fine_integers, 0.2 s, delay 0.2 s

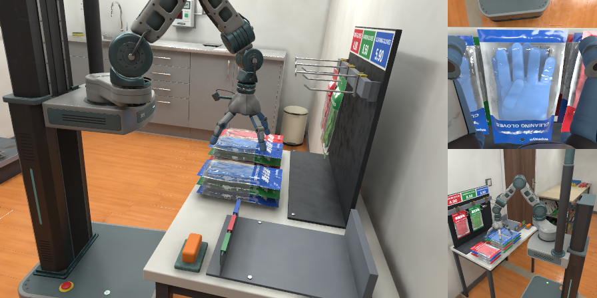R 499 26 114, 0 0 -100, 77 64 0, 160, tips 0 -112 145, 112 0 145, 0 112 145, -112 0 145. Base. Camera 525 -979 489, -8 92 -38, 99 11 7
49934,2571,11411,-13319,-28450,12,16040,0,-11156,14522,11151,0,14521,0,11216,14497,-11166,0,14534,0,0,0

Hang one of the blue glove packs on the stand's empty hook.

49910,2661,8345,-13360,-28406,28,16040,0,-11156,14520,11216,0,14556,0,11188,14515,-11238,0,14572,0,0,-1
